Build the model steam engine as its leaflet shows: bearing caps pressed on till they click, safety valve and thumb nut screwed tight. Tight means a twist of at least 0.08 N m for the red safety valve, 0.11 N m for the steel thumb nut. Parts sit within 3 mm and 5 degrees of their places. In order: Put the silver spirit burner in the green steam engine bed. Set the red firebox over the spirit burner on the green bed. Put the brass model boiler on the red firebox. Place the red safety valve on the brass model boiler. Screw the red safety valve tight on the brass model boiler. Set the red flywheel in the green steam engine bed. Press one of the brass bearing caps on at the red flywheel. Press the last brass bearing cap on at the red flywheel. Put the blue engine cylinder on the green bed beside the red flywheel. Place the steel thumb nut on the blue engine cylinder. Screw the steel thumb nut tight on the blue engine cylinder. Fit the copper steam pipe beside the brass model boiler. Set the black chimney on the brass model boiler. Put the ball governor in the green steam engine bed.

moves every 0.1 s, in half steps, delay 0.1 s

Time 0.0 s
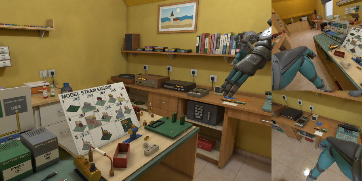C513 R675533596451587498559535573096t515488623i521606624m504606625r487607622e765487536 L583534418474593527573500568096t515512623i521394624m504394625r487393622e629499333

hold
Lm500502500
Li498500500m500519499r500511501
Li496500500m500544485r500542494
Li495500500m502556462r502564467
Lm502542456r503552448
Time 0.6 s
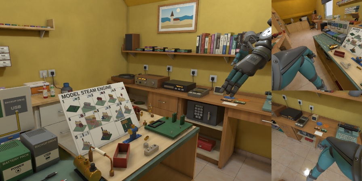C513 R675533596451587498559535573096t515488623i521606624m504606625r487607622e765487536 L583534418474593527573500568081t515512623i518394624m504438610r488436615e629499333

Li498500500m502519468r503525455
Lr501504475
Lm500501493
Lm500500495r500499496
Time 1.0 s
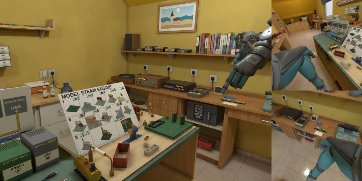C513 R675533596451587498559535573096t515488623i521606624m504606625r487607622e765487536 L583534418474593527573500568072t515512623i516395624m506457578r490460568e629499333

R500496500 L500498500
R500490500e500490500 L500490500r500500499e500490500
R500478500e500476500 L500478500e500476500
R500468500e500466500 L500466500e500464500
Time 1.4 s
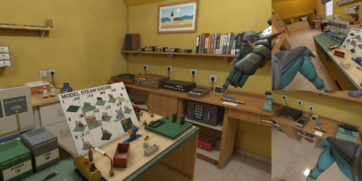C513 R675530596451587498559535573096t515488623i521606624m504606625r487607622e765485536 L583531418474593527573500568072t515512623i516395624m506456574r490460566e629497333

R500458500e500460500 L500458500e500460500
R500450500e498456500 L500450500e500456500
R500448500e498454498 L500448500e502454500
R500450500e498456500 L500450500e502456500
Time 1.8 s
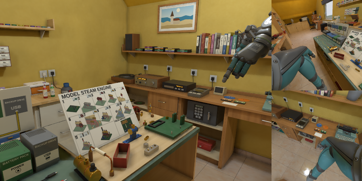C513 R675520596451587498559535573096t515488623i521606624m504606625r487607622e765475536 L583521418474593527573500569072t515512623i516395624m506456574r490460566e630488334

R500458500e500458500 L500458500e500458500
R500460500e500458500 L500460500e498458500
R500460500e500458500 L500460500e500458500
R500456500e500458500 L500456500e500458500
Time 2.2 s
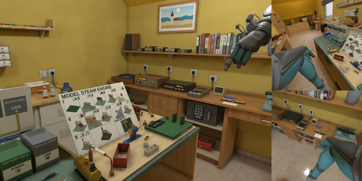C513 R675511596451587498559535573096t515488623i521606624m504606625r487607622e765466536 L583512418474593527573500568072t515512623i516395624m506456574r490460566e630479334

R500458500e500458500 L500458500e500458500
R500458500e500458500 L500458500e500458500
R500460500e500458500 L500460500e500458500
R500458500e500458500 L500458500e500458500
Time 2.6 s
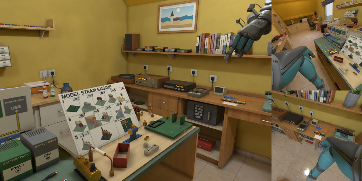C513 R675502596451587498559535573096t515488623i521606624m504606625r487607622e765458536 L583503418474593527573500568072t515512623i516395624m506456574r490460566e630470334

R500458500e500458500 L500458500e500458500
R500458500e500458500 L500458500e500458500
R500458502e500458500 L500460500e500458500
R500458502e500458500 L500460500e500458500
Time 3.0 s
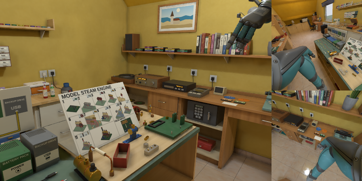C513 R675493596451587498559535573096t515488623i521606624m504606625r487607622e765449536 L583494418474593527573500568072t515512623i516395624m506456574r490460566e630461334

R500460500e500458500 L500460500e500458500
R500458498e500458500 L500456500e500458500
R500458500e500458500 L500458500e500458500
R500462500e502460502 L500464500e498460500
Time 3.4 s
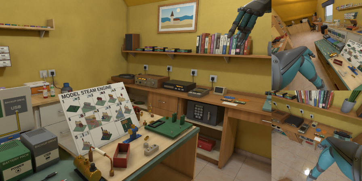C513 R675484596451587498559535573096t515488623i521606624m504606625r487607622e765440536 L583485418474593527573500568072t515512623i516395624m506456574r490460566e630452334

R500472500e502462502 L500472500e496462497
R500484500e502474502 L500482500e498474500
R500494500
hold
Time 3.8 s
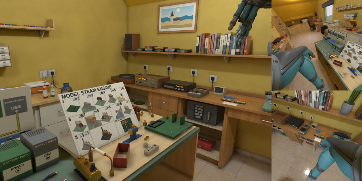C513 R675480596451587498559535573096t515488623i521606624m504606625r487607622e765434536 L583482418474593527573500568072t515512623i516395624m506456574r490460566e629447333

L500498500
hold
R500498500
B501500500
B508500500
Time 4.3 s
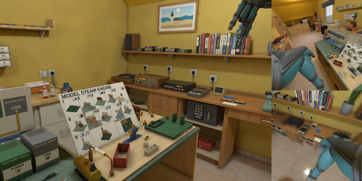C513 R675480596451587498559535573096t515488623i521606624m504606625r487607622e765434536 L583481418474593527573500568072t515512623i516395624m506456574r490460566e629447333

B520500500
B534500500
B546499500
B556499500
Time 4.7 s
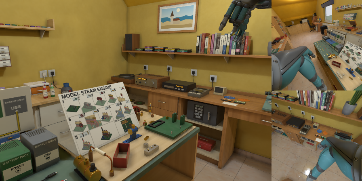C513 R666480604451587498559535573096t515488623i521606624m504606625r487607622e756434545 L574481427474593527573500568072t515512623i516395624m506456574r490460566e620447342

B562500500
B564500501
B563499501
B560499500
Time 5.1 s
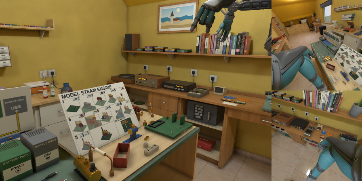C513 R646480622451587498559535573096t515488623i521606624m504606625r487607622e736434563 L554481444474593527573500569072t515512623i516395624m506456574r490460566e600447360

B554500500
B544500500
B532499500
B518500500
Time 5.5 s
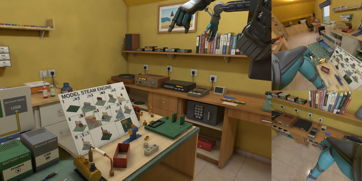C513 R631480635451587498559535573096t515488623i521606624m504606625r487607622e721434576 L539481458474593527573500569072t515512623i516395624m506456574r490460566e586447373

hold
hold
hold
hold
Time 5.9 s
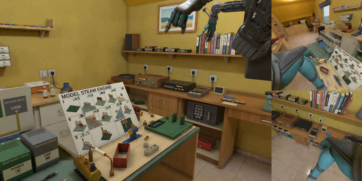C513 R630480636451587498559535573096t515488623i521606624m504606625r487607622e720434576 L538481458474593527573500569072t515512623i516395624m506456574r490460566e585447373

hold
hold
hold
L500502502500500498500
L499506506503500496500
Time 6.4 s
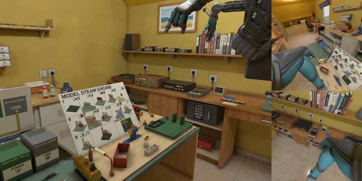C513 R630480636451587498559535573096t515488623i521606624m504606625r487607622e720434576 L538481458475593527573500569072t515512623i516395624m506456574r490460566e584447373

L499510512506500493500
L499514516508500489500
L498516520511502486500e471512502
L499522524514502482500e463516502
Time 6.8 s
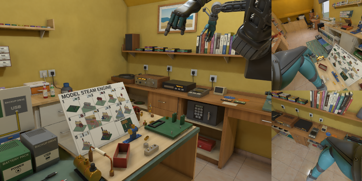C513 R630480636451587498559535573096t515488623i521606624m504606625r487607622e720434576 L538484462482593533573490568072t515512623i516395624m506456574r490460566e581447374

L500526531517500479500e458516506
L501530535519498475500e458518507
L502532539522496472500e453524509
L504536542523496468500e449530510
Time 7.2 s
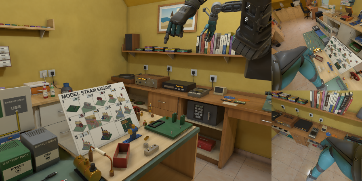C513 R630480636451587498559535573096t515488623i521606624m504606625r487607622e720434576 L539490469497589545568469566072t515512623i516395624m506456574r490460566e571451376

L505538544524494462500e447536509
L507540544525490458500e445542511
L507540546526486454500e445548511
L506542548527484448500e445556511
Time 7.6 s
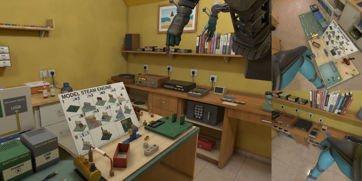C513 R630480636451587498559535573096t515488623i521606624m504606625r487607622e720434576 L542498480519577561549439562072t515512623i516395624m506456574r490460566e560460378

L507542546528480445500e449566510
L507542546527476440500e453574509
L505542544524472435500e458582507
L503542544523470429500e464590507
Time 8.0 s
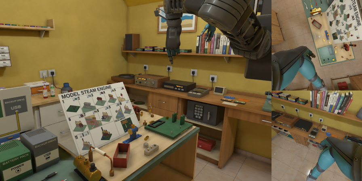C513 R630480636451587498559535573096t515488623i521606624m504606625r487607622e720434576 L544506490536552578506416554072t515512623i516395624m506456574r490460566e550475380

L502540541524468425500e474596505
L502534539523466419500
L505522536526466414500e501604496
L505504536531468408500e512612492
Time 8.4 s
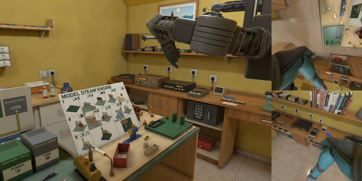C513 R630480636451587498559535573096t515488623i521606624m504606625r487607622e720434576 L545511499535516593445424534072t515512623i516395624m506456574r490460566e547495381

L502484531536470407500e522604492
L495462523540474414500e528588492
L483446513543474423500e535574489
L473440502544474427500e537566491
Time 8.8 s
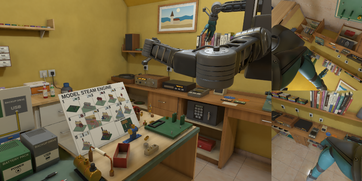C513 R630480636451587498559535573096t515488623i521606624m504606625r487607622e720434576 L543502505511474596405469503072t515512623i516394624m506456574r490460566e552514379

L461440492541472431500e539556492
L448446485538472434500e541554490
L437458477534470436500e542550493
L429472469530470435500e547548491
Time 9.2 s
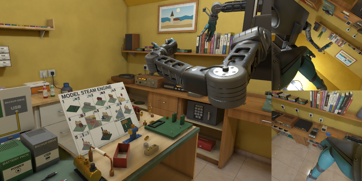C513 R630480636451587498559535573096t515488623i521606624m504606625r487607622e720434576 L530490502472454585404522481072t515512623i516394624m506456574r490460566e560525377

L426490462526470434500e549544492
L423510459523472431500e551542492
L425530456519474430500e555540493
L430546455512476431500e559536494
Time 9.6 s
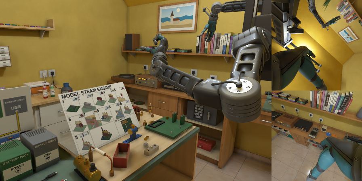C513 R630480636451587498559535573096t515488623i521606624m504606625r487607622e720434576 L512492493436467569433568470072t515512623i516394624m506456574r490460566e571533375

L436562454508480430500e560532494
L444578456507484430500e560530494
L454596458503488427500e562528497
L463612460498494422500e566528499
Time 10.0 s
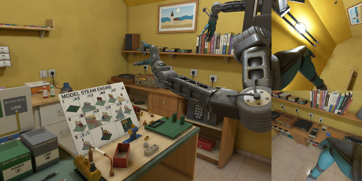C513 R630480636451587498559535573096t515488623i521606624m504606625r487607622e720434576 L499510483420504560480592467072t515512623i516394624m506456574r490460566e583539373

L473622464492500423500e563526503
L484622468488506428500e554524507
L492612470489510436500e543522509
L498602471489512445500e532522513
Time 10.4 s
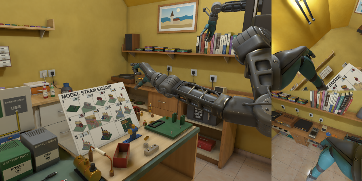C513 R630480636451587498559535573096t515488623i521606624m504606625r487607622e720434576 L496537477436547560527588460072t515512623i516394624m506456574r490460566e594543374

L497594467488512449500e524522513
L503584466487512452500e518520514
L508578463487510452500e512516513
L512574462487508454500e508514512
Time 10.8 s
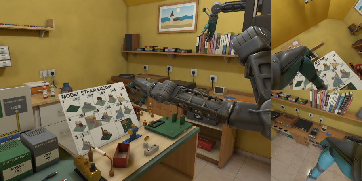C513 R630480636451587498559535573096t515488623i521606624m504606625r487607622e720434576 L497556470463571559551569449072t515512623i516394624m506456574r490460566e598547376

L514568462489508455500e506512511
L520562463493508458500e506512511
L524556464492508460500e506510509
L526550463494506460500e504510509
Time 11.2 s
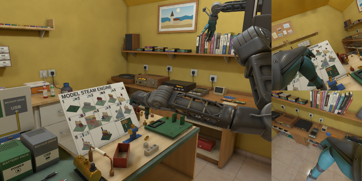C513 R630480636451587498559535573096t515488623i521606624m504606625r487607622e720434576 L502570462490583555566547442072t515512623i516394624m506456574r490460566e600550379

L528544465494506462500e504510509
L529540467495506464500e504510509
L531534470495506466500e504508509
L530528472496504469500e504508509
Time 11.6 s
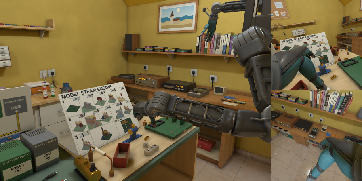C513 R630480636451587498559535573096t515488623i521606624m504606625r487607622e720434576 L509579454515584552573526437072t515512623i516394624m506456574r490460566e601552381

L528524475498504473500e503508507
L525520477497504475500e503506507
L525516479497504477500e501506506
L522514482498504479500e501504504
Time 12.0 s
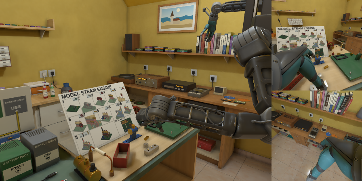C513 R630480636451587498559535573096t515488623i521606624m504606625r487607622e720434576 L515583449532581549575510435072t515512623i516394624m506456574r490460566e602554383

L520512484499502484500e501504504
L515508487499502487500e501504504
L512506490498502489500e499504504
L509504494500502492500
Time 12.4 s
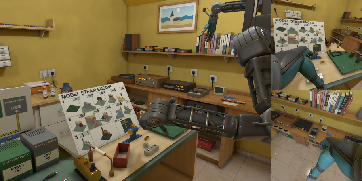C513 R630480636451587498559535573096t515488623i521606624m504606625r487607622e720434576 L519585446541578548575502434072t515512623i516395624m506456574r490460566e602555384

L505502495
L502502498500500498500
hold
hold
L500500500
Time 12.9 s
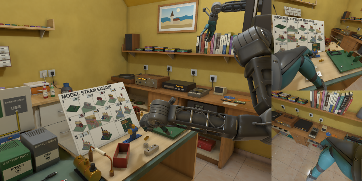C513 R630480636451587498559535573096t515488623i521606624m504606625r487607622e720434576 L520585446543577548575500433072t515512623i516394624m506456574r490460566e603555384

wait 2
L491516504t500492502i500507502
L480532506t500488501i500511501
L471546510500502500500t500488501i500511501
L469552510t500489500i500512500
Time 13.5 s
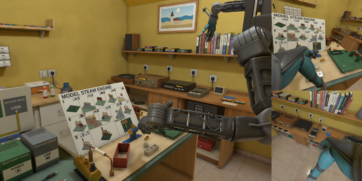C513 R630480636451587498559535573096t515488623i521606624m504606625r487607622e720434576 L516591447543576548574500433055t515501625i516405625m506456574r490460566e599556386

L478552510t500489500i500512500
L489546506t500488500i500512500
L496536501t500488500i500512500
L498526500t500490500i500505500
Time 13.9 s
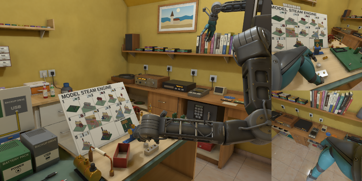C513 R630480636451587498559535573096t515488623i521606624m504606625r487607622e720434576 L513601448543576548574500433035t515488625i516419625m506456574r490460566e595558389

Lt500498500i500505500
L500504500t500498500
Lt500502500i499500500
Lt500491499i500510499m500500499r500500499
Lt500497500i500501500m501500500r500499500
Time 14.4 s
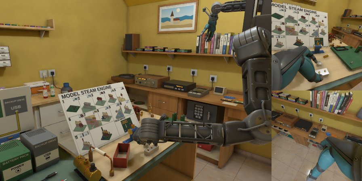C513 R630480636451587498559535573096t515488623i521606624m504606625r487607622e720434576 L513603448543577548574501433029t515484625i515424625m506456574r490460566e595559389

Lt500488498i501511498m500500499r500500499
Lt500502500i500497500m500500501r500500501
hold
L500502500i499494501
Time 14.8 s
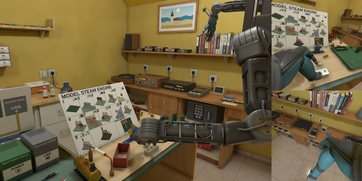C513 R630480636451587498559535573096t515488623i521606624m504606625r487607622e720434576 L513603448543577548574501433019t515477624i516430625m506457574r490460566e595559389

L502514502
L505528507
L507534508
L507534508
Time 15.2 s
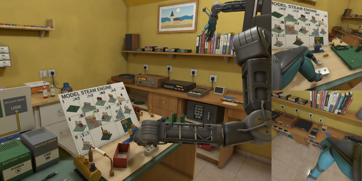C513 R630480636451587498559535573096t515488623i521606624m504606625r487607622e720434576 L513606449543577548574501433025t515481624i515425625m506457574r490460567e596560391

L505530507
L505524507
L504512503
L502504500
